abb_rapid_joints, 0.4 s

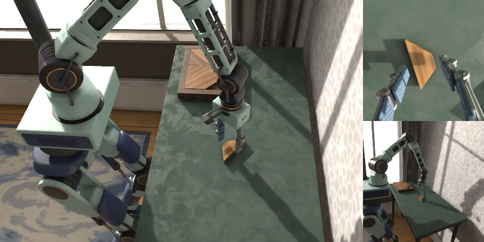R joints -22 46 -19 114 31 26 107, 465 50 49, -1 0 -100, -80 60 0, 60. Torso joints 389. Base. Camera 476 -649 1000, -14 62 -77, 99 12 -8
MoveAbsJ [-22.3,45.7,-18.8,113.6,31.4,26.2,107.2], vmax, fine, tool0;
g_MoveTo 60.2;
Set_torso [388.5];
Set_base [0.0,0.0,0.0];

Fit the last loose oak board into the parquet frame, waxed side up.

MoveAbsJ [-21.8,46.3,-18.3,113.3,31.7,26.0,106.8], vmax, fine, tool0;
